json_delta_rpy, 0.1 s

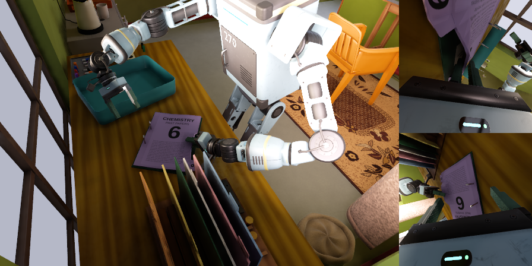R 586 -9 153, -21 64 -74, 65 -48 -59, 110. L 385 162 45, 39 -82 -42, 39 -27 88, 14. Base. Camera 664 774 813, -32 -61 -73, -90 44 2

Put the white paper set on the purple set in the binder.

{"left": {"grip": 0.18}}
